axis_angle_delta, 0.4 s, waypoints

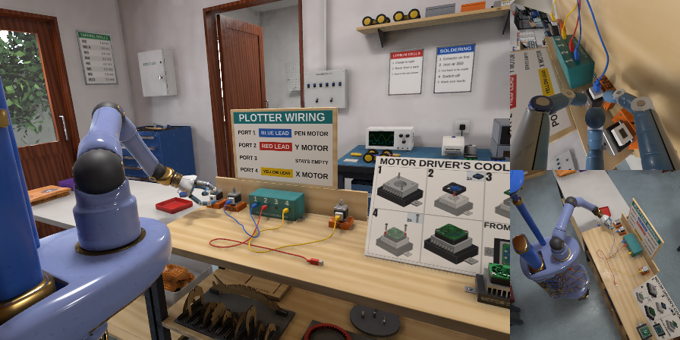R 606 111 77, 48 -75 -45, 34 63 -70, 27, tips 0 -22 140, 20 11 147, 18 -10 95. Base. Camera -378 -693 485, 83 51 -24, 51 -86 -6

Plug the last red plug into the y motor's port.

position: -0.5 -0.2 0.7; rotation: 0.50 0.00 -0.86 1.2; thumb: 0.0 0.0 0.0; index: 0.0 0.0 -0.1; middle: 0.0 0.0 0.0
base: 0.0 0.0 0.0
